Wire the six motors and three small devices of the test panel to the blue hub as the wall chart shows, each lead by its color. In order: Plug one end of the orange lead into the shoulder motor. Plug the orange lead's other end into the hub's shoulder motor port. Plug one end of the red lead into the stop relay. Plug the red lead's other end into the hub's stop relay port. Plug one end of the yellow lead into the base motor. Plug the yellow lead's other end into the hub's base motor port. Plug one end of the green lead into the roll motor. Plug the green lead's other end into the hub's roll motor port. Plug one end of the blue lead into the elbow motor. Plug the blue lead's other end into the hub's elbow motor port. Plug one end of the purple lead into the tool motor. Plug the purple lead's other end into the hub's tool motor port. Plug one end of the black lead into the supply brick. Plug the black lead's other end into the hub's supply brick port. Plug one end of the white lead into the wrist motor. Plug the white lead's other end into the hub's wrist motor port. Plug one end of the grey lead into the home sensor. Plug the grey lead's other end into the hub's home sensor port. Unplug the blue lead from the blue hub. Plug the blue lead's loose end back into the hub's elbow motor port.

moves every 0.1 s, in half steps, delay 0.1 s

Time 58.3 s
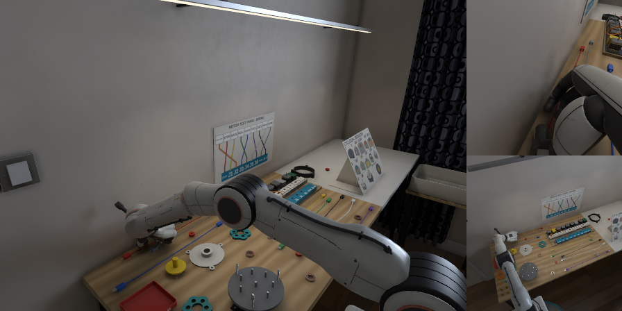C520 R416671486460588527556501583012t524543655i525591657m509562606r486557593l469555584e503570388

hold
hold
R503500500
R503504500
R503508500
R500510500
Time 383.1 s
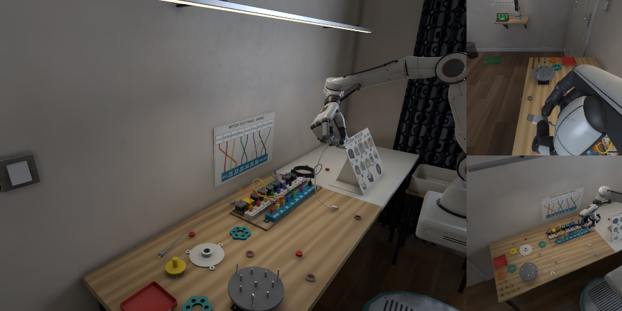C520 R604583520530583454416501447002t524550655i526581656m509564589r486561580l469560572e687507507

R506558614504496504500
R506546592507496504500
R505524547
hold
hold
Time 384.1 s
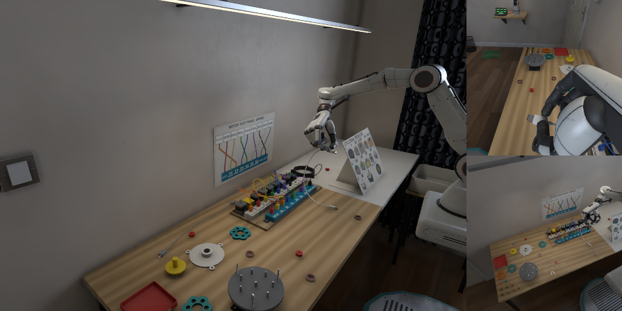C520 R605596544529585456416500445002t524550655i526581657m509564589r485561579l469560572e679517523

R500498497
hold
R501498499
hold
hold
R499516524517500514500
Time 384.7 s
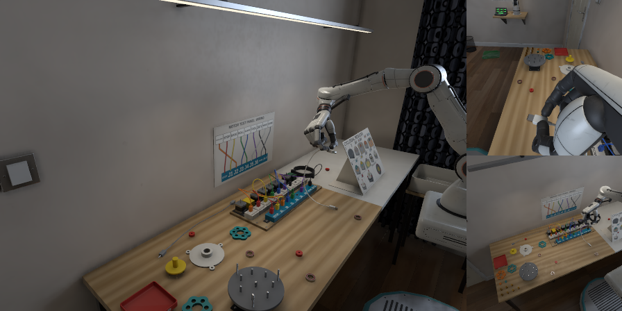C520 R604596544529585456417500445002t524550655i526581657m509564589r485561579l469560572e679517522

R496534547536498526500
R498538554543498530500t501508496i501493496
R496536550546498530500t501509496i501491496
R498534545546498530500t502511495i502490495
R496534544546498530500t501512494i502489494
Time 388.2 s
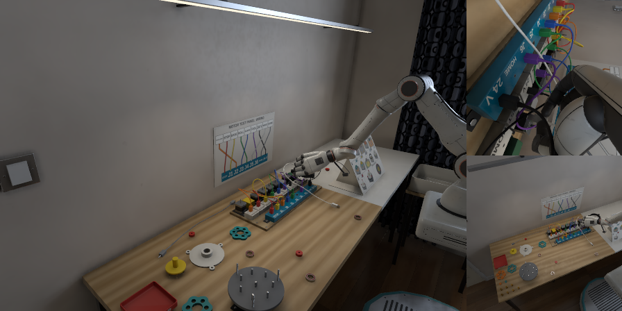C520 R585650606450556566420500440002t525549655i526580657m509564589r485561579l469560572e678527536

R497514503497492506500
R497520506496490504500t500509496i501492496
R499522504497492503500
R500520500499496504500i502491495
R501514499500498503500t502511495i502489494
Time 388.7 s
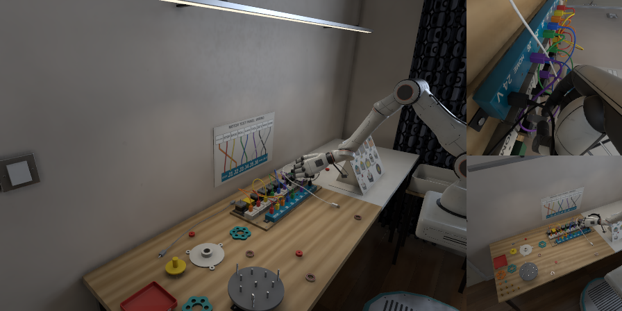C520 R584653607444555562424496435002t524549655i526580657m509564589r485561579l469560572e678532541

R501508499t502513494i502488493
R503504497t502514494i502487493
R504504496t502515493i503486492
R504502496
R504502496
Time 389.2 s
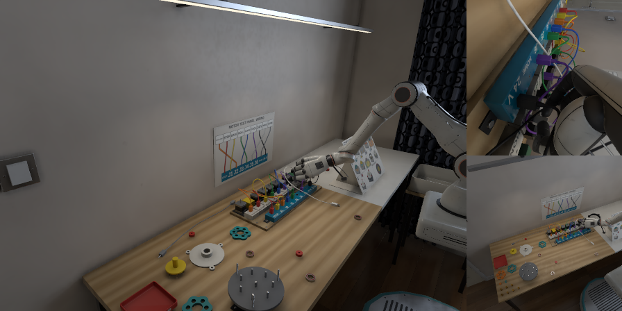C520 R584656607443555561425495434001t523550655i526580657m509564589r485561579l469560572e677534542

R504502496
hold
R503502497
hold
hold
R500502497500508500500
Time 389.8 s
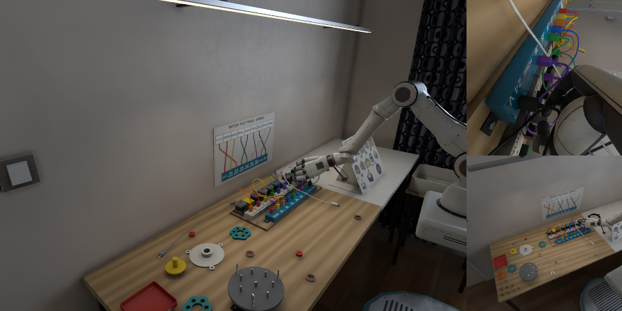C520 R585656606443555561425495434001t523550655i526580657m509564589r485561579l469560572e677534542

R500502497500514500500
R501504496
R504504496
hold
R503506497
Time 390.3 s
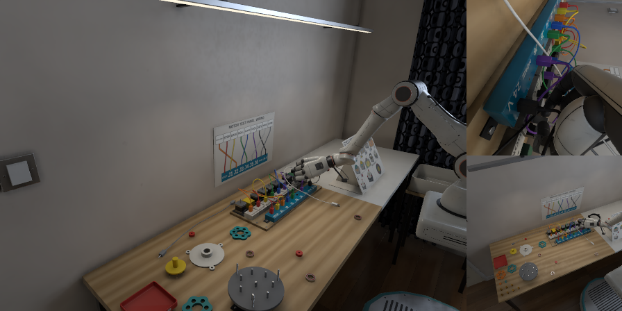C520 R585656606446555564421495438001t523550656i526580657m509564589r485561579l469560572e677533541

hold
R503506497
R503506497
R501508499
hold
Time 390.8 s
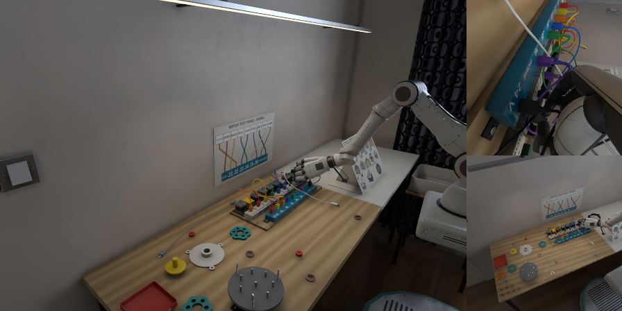C520 R585657606446555564421495438001t523550655i526580657m509564589r485561579l469560572e677533541

R503508497
hold
hold
hold
hold
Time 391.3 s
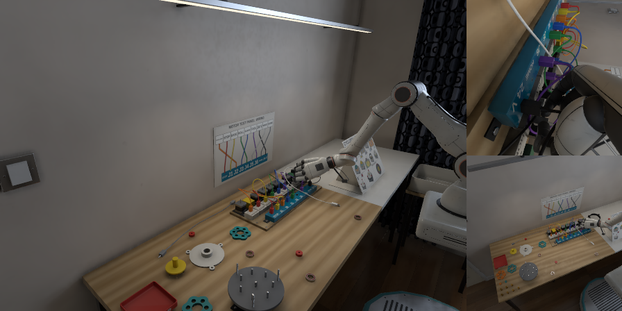C520 R585657606446555564421495438001t522550655i526580657m509564589r485561579l469560572e676533542

R500500497t504514493i502487493m500500501r500500501l501499501
R500496497t503508496i501494496m500498507r500499502l502497504
R501494499t503501498i500502499m499501510r500497507l501498506
R501492499t502499499i499505500m499499513r500497512l501498507
R500486500i499505500
R497480503501500499500t501498500i499504500m500498506r500499506l500500502
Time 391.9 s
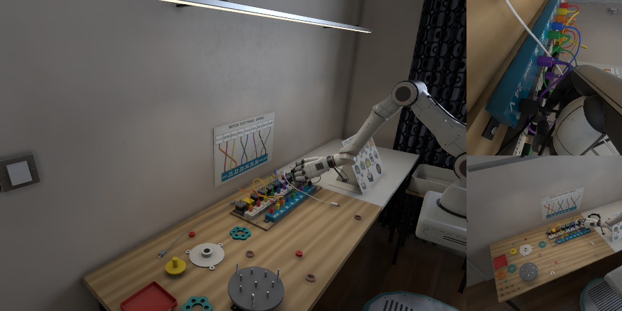C520 R585656606446555564421495438002t524549654i526584656m509563602r486557590l470557579e677533541

R494476509501498499500m500500503r500500503l500500502
R496478513501496499500t500499500l500500502
R499488510501496499500i499501501l500500502
Rl501500502
R501498499
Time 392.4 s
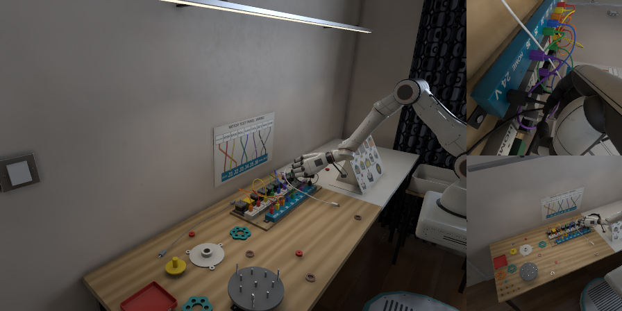C520 R584652608446555563423497436005t525548654i525587657m509562606r486557594l469556583e678531540

Rt500501500i500499500l501499501
Rt500503500i500497500l500499501
R500498497t500505500i501495500
R499498496i501494499
Rt500503500i501494499
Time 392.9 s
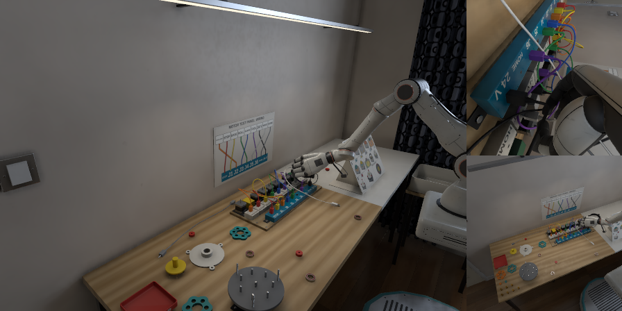C520 R584652608446555563423497436000t525551654i526583657m509562606r486557594l469555584e678531540

R499500499t500502500i500495500
R500504500t500503500i500495500
R501506501t500503500i500495500
R504508501t500504500i501495500
R504512501t501499500i501494499
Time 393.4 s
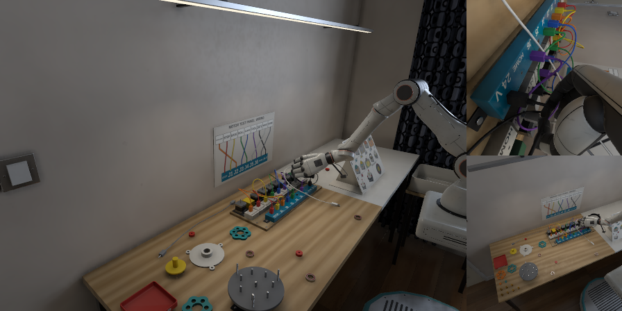C520 R584653608445555563423497436000t524555655i526578657m509562605r486557594l469555584e677531540

R504516501t500498500
R504518499t500500499i500498499
R506522500t501505499i501496498m500500498r500500498l501500499
R506524500m500500497r500500497l501501498
R507528498t501504499m500500496r500500496l501501497
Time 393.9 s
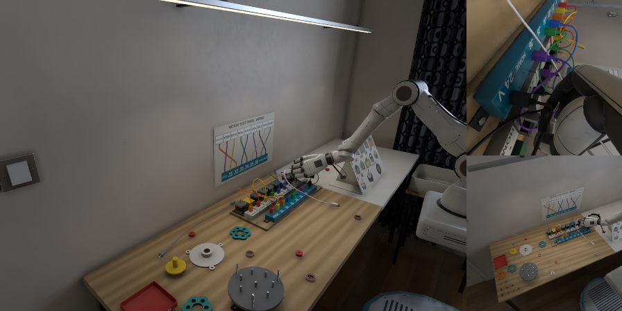C520 R583653608445554563423497436000t524555654i526576657m509562605r486557594l469555584e677532541

R506530497t501504498i501494497m500500497
R504528499t501504498m500500497r500501497l500500498
Ri501494498
hold
Rt501506498i501493498m500500499r500500499l501500499
Rm500500499r500500499
R503512500t501501499i501498499m500500501r500500501l501500500
R504504499t500493501i499507500m500500503r500500503l500500502
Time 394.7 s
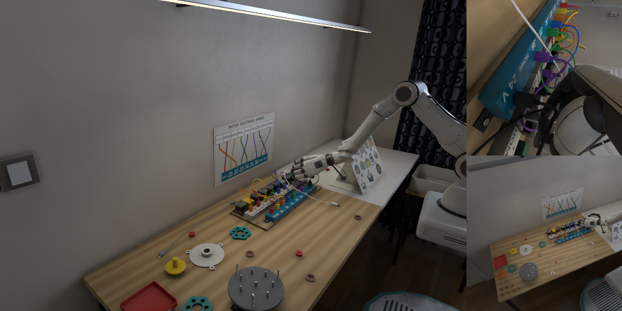C520 R584655608445554563423497436000t524556654i526576656m509562599r486558588l470556580e677533541

R506500497t500487503i498513500m500499505l500498504
R510496493t500486503i498514501m500499504r500500503l500499503
R518484481t501491500i499511500m499500503r500500503l500500503
R528470468500500500500t500498498i499506500r500499502
R539458454497498497500i500501500
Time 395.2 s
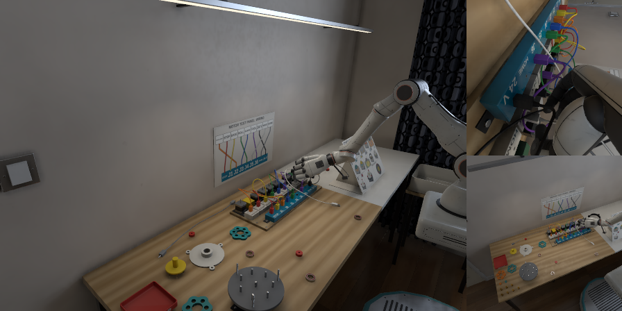C520 R586654606446555563423497436013t524542656i525591656m509561605r486558593l469555584e678531540

R545452448490496493500t500501500i500498501l501500500
R536458460484494488500i500497500
R524470476479492482500
R514478486476490479500
R513478487478490479500
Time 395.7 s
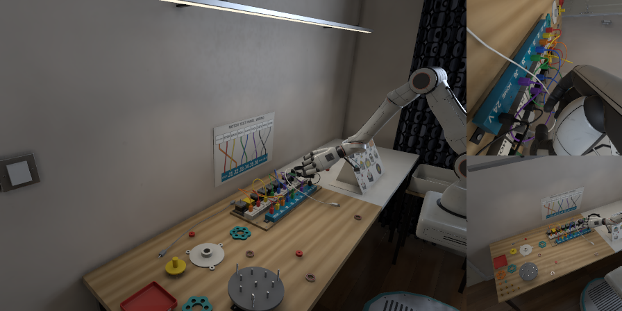C520 R595645595447563557425497434013t524542655i525592657m508562605r486557594l470555585e686519531

R514478486478490479500
R514478486478490479500
R514480486478490476500
R514482480478490473500
R514490474477488472500
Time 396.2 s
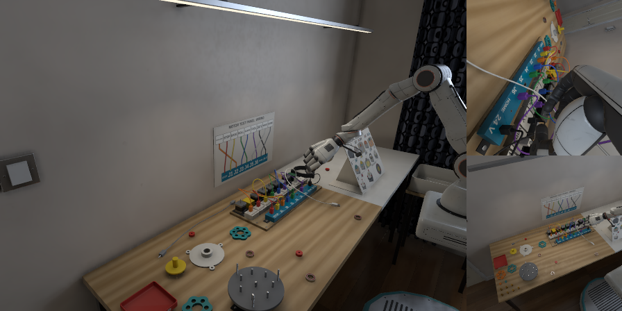C520 R599640590458583536432497427013t524543655i525591657m508562605r486557594l470555585e687517529

R512498470476488471500
R514502466474488466500
R515502462474486464500
R515504459471484461500
R516508457471484458500
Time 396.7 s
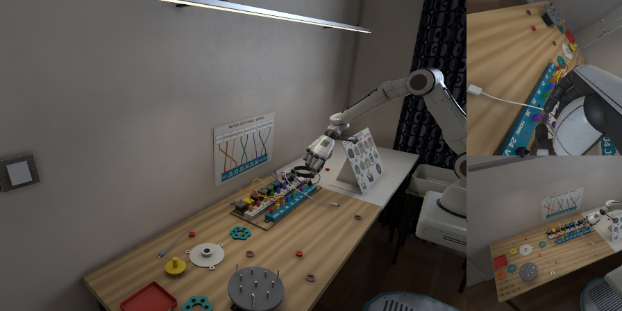C520 R604640580481598512440498420013t524543655i525591657m508562605r486557594l470555585e682521532

R514516457474484455500
R512524459474482452500
R512530462474482452500
R514538463477482452500
R515544464480484452500
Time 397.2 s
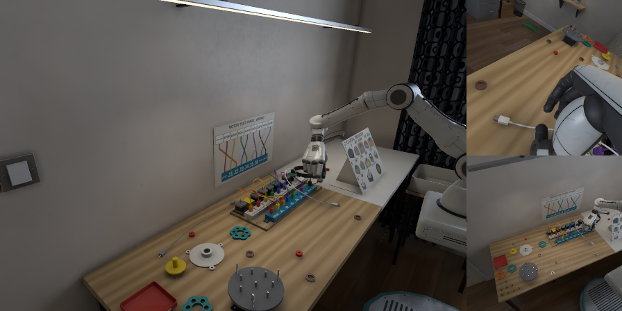C520 R609644568522597488453499412013t524543655i525591657m508562605r486557594l470555585e668538539

R516548466482486455500
R521558473488490472500
R522564483496496487500
R518550490
R514534494
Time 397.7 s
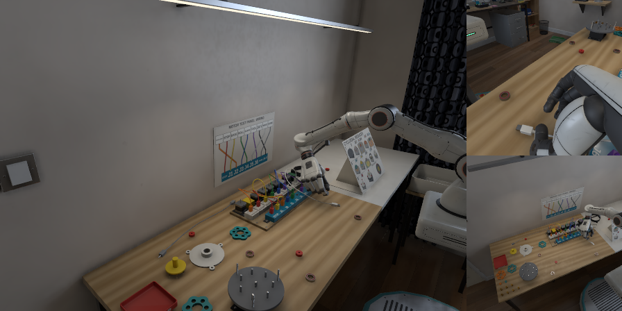C520 R615658560551583480463500407013t524543655i525591657m508562605r486557594l470555585e656559542

R507516498
hold
hold
R501498499
R503498497500498500500
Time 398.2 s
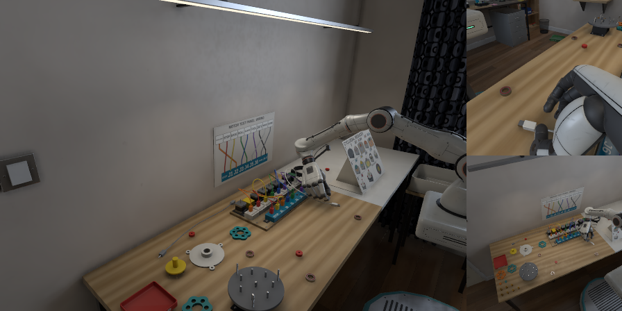C520 R617663560552583480463501407013t524543655i525591657m508562605r486557594l470555585e656560543

R513500496500496503500
R523506491500494503500
R528512491500494503500
R525518491500494500500
R515524496
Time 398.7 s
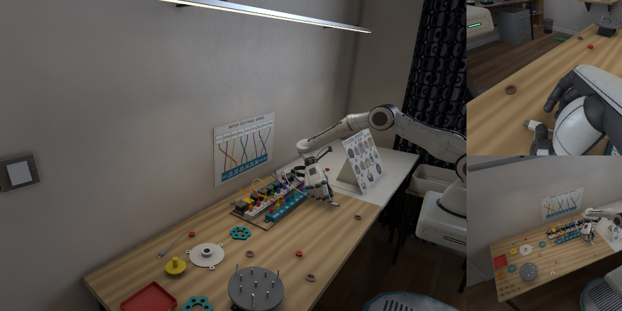C520 R620664559551584482466500406013t524543655i525591657m508562605r486557594l470555585e657557542

R507528496
R504522499
R503514500
R500506500500500503500
hold
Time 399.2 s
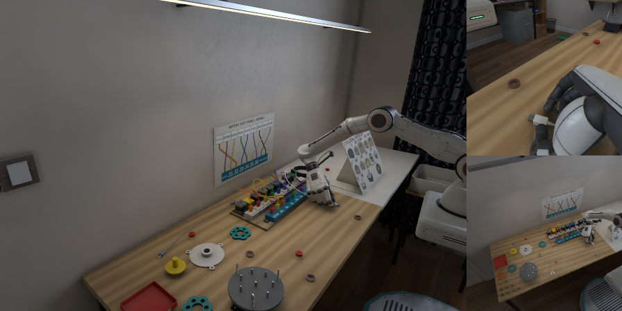C520 R623671558552584482468500405013t524543655i525591657m508562605r486557594l470555585e656560543

hold
Rt500502500i500497500
Rt500504500i501495500
Ri501495500
Rt500503500i501495500
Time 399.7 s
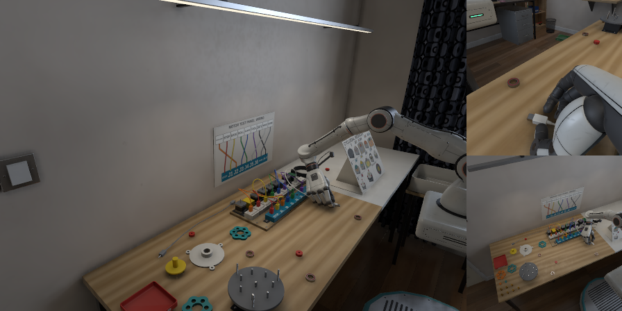C520 R623671558551584482468500405010t524544655i525589657m508562605r486557594l470555585e656560543

Rt500503500i500495500
Ri500495500
Rt500503500i500494500
Rt500504500i501494500
Ri501494499
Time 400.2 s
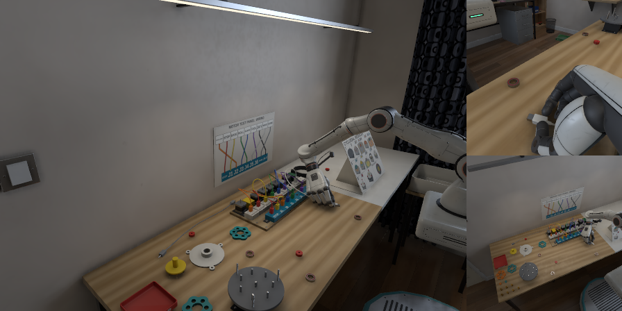C520 R623671558551584482468500405002t525549655i526582657m508562605r486557594l470555585e656560543

Rt500502498i500497497
R503498500t500503497i500496497m500500498r500501498l500500498
R503490500t501506497i501494497m500500496r500501496l500501497
R501478499m500500495r500500496l501500496
R501468499t501508497i501493497m500500495r500500496l501501496
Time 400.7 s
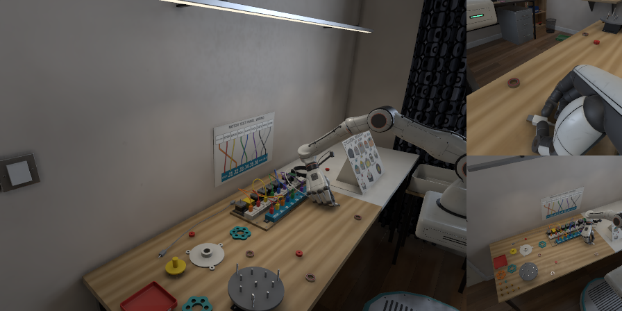C520 R623670558551584482468500405001t524549655i526580657m509562603r486557591l470556583e656560543

R501468499m500500496r500500496l501501497
R503478500m500500496r500501496l501501497
Rm500500496r500501496l500501497
Rm500500496r500501496l500501497
Rm500500496r499501496l500501497
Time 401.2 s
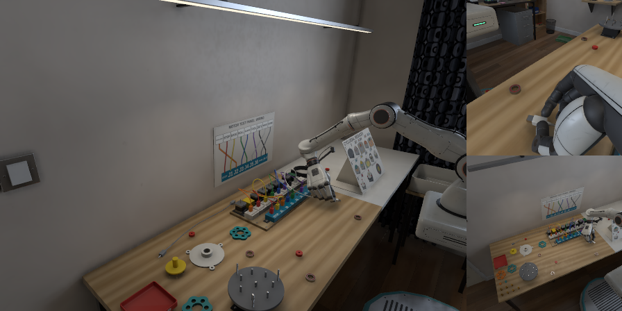C520 R623664558551584483468500405001t524549655i526580657m509562596r486558586l470557578e657555542

R501498499m500501496r499501497l500501497
R500488500503502508500
R499476499507506521500m500502498r500502498l500501498
R497458500512510534500t501509496i502492496m500501498
R496448499515512542500t501510496i502491496
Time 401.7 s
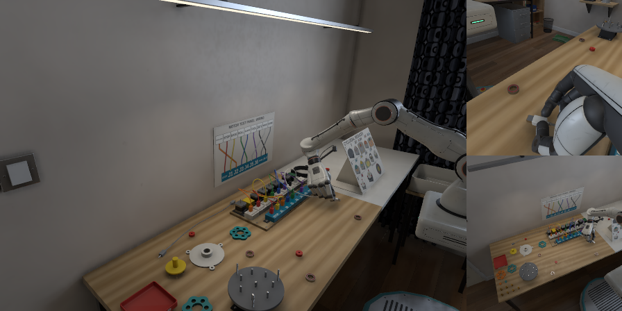C520 R622663558547587483467500406001t524549655i526580657m509563590r486559581l469559573e660550541

R497442500519514549500t501512495i502490495r499501499
R497442500521514551500t502513494i502488493
R492444500522514549500t502514493i502486492
R484446499525514549500t502515493
R477452497525514549500t502514494i502487493
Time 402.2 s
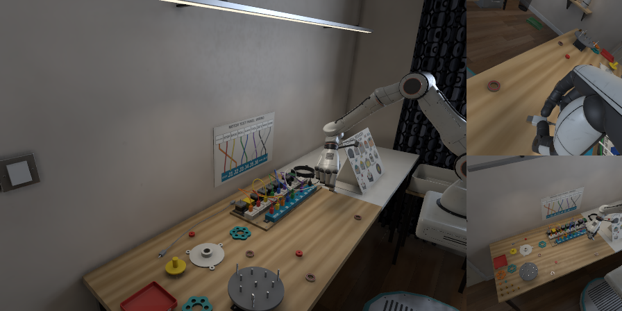C520 R618649559502600498455499411001t524549655i526580658m509564589r485561579l469560572e678522530

R472458498525514546500t503515493i503486492
R469464498525512543500t503514493
R472466498525512541500t503515493
R472468498525512538500
R472470498523510536500
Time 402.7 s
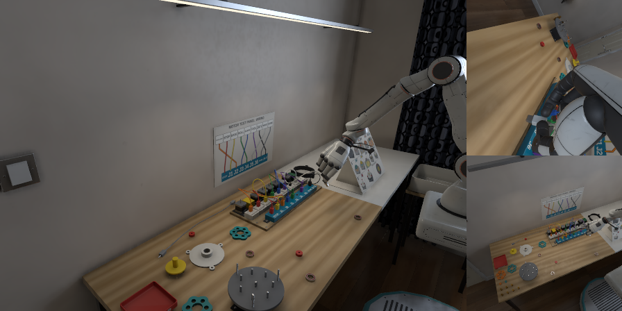C520 R608638560463590524444499417001t525549655i526580658m509564589r485561579l469560572e692508515

R473474499523508534500
R473474499522508532500
R473474496523510531500
R473482493523510531500
R473518482517506522500
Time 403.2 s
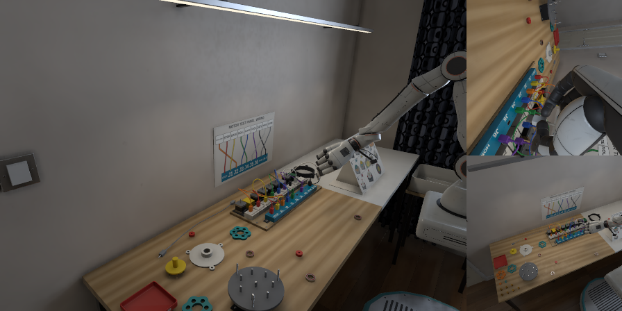C520 R599630561443568546436498423001t525549655i526580658m509564589r485561579l469560572e696504508

R467560476512502514500
R446572504
R427560541
R431554551
R452554537
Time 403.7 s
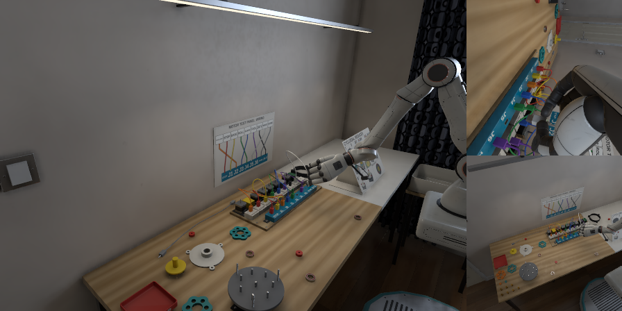C520 R587641563438557554434499425001t525549655i526580658m509564589r485561579l469560572e683512517

R475544520
R486532509
R494516503
R497506500501500501500t501512494i501489494
Rt501508496i501493496r500501499
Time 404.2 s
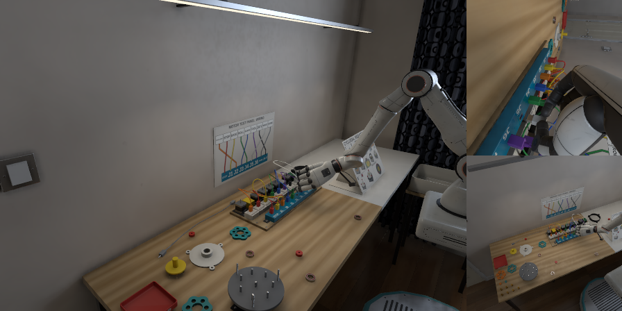C520 R579652568437557553434498425001t525549655i526580658m509564589r485561579l469560572e674521526

R501498499
hold
hold
hold
hold
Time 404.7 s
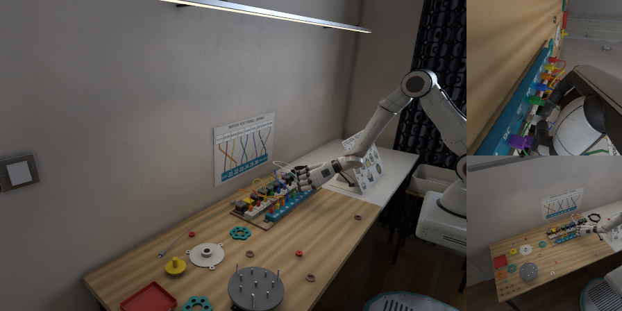C520 R579652568437557554434498425002t525549655i526580658m509564589r486561579l469560572e674522526

hold
hold
hold
R501502499503500506500
R501508499506500508500
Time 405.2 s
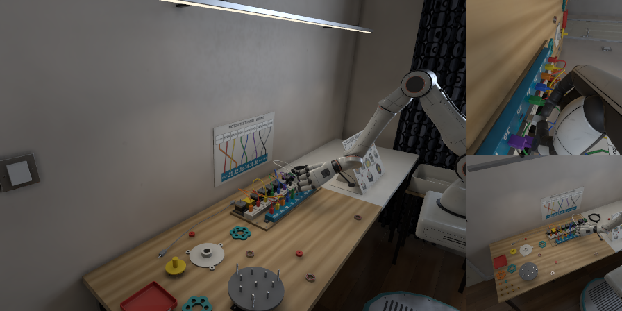C520 R579652568437556554434498425002t525549655i526580658m509564589r486561579l469560572e674522526

R503512500506500506500i501492496
R503510500504498504500
R501508499
R501508499501500501500
R501506499
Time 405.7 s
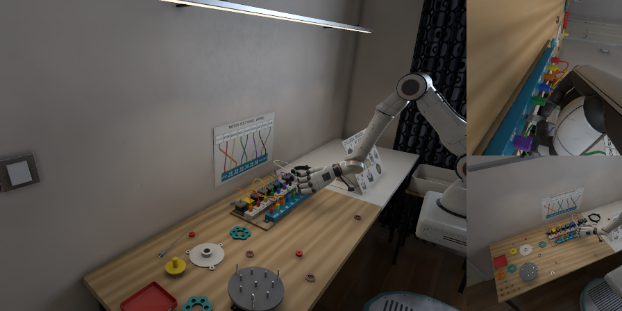C520 R579655568434551555435498424002t525549655i526580658m509564589r486561579l469560572e672525528

R503504500
R503502500
hold
R501502499
Rt501510496i502491495
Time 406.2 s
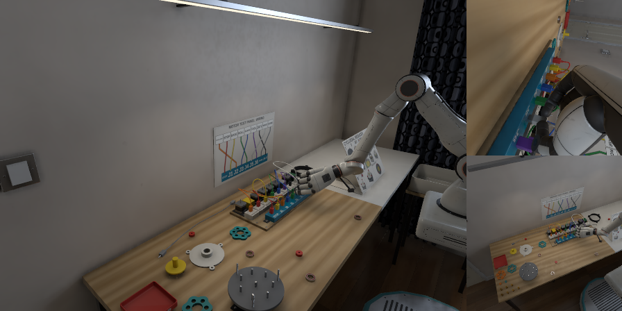C520 R579656569434551555435498424002t525549655i526580658m509564589r486561579l469560572e672526529

Rt501511495i502489494
Rt501512494i502488493
Rt502515493i503486492
hold
Ri503485492
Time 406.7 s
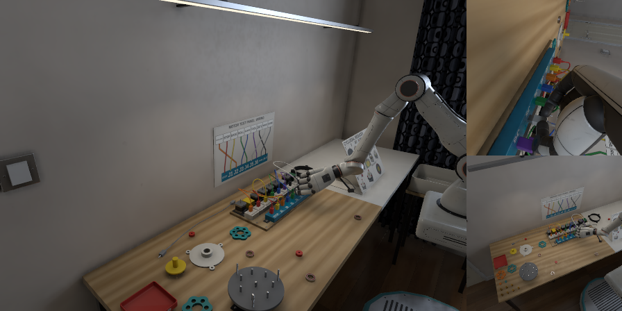C520 R579656568434551555435498424001t525549655i526580658m509564589r486561579l469560572e671526529

R503502500
R503504500
hold
R501504501
hold
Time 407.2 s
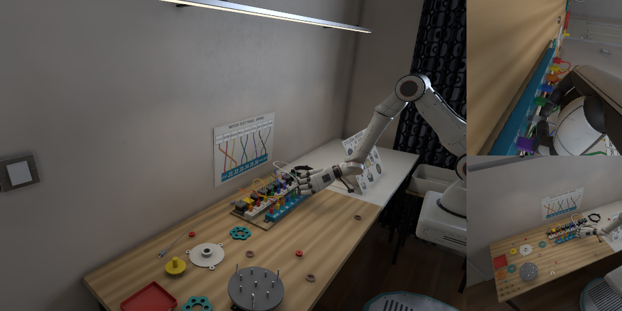C520 R579656568434551555435498424001t524549655i526580658m509564589r486561579l469560572e671526529

R503506500
hold
hold
hold
R503498500t501511495i502489494
R503496500t501504498i501496498
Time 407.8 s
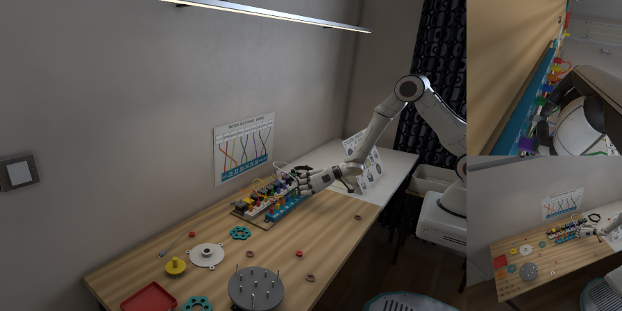C520 R579657568434551555435498424001t524549655i526580658m509564589r486561579l469560572e671526530

Rt500499500i500501500
R500494500t500498500
R499486501499502501500t500497500i500503500
R497480503499504501500t500497500i500503500
R496480507499506501500i500503500
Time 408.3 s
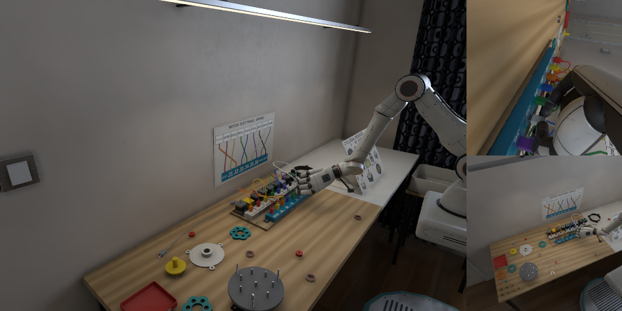C520 R579656569435551556434498425004t525548655i526582658m509564589r486561579l469560572e672526529

R494484509499506501500t500501500i499503500m500499505r500499502l500499502
R496490504499504501500i499502499m500498510r500497509l501497507
R499494501m500498512r500498506l501498505
Rt500501499m500500509r500496506l501498508
Ri500500499m500500506r500497505l501499506
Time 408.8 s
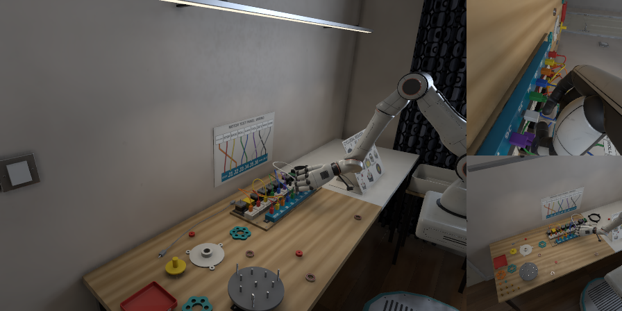C520 R578653570436552557431496427005t525547655i525585657m509561598r486559586l469557578e672524527

Rt499504499i500497499m500501504r500499507l501499506
Rt500505500i501495500
R499498499
Rt500503500i501495500
Rt499503500i500495500
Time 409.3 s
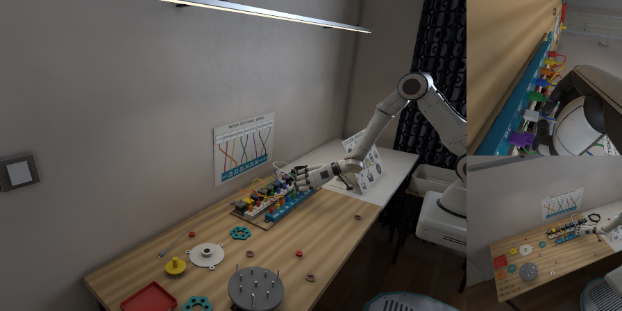C520 R577652570436551557431496427000t525551655i526582657m509562605r486557593l470556585e672524527

R503502500t499503500i500495500
R504506501t500504500i500495500
R504508501t501505500i501495500
R506510500t501503498i501496498
R504514499500500500500t501505497i501495497m500500498r500501498l500500498
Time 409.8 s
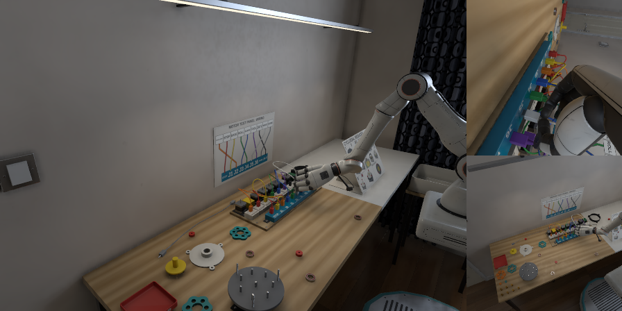C520 R577653571436551558431496427000t524554656i526577658m509562605r486557593l470556585e672525528

R504518499i501494497m500500497r500501497l500500497
R504520499m500500497r500501497
R507522498m500500498l501500498
R507524498r500500499
R506522500m500500499r500500499
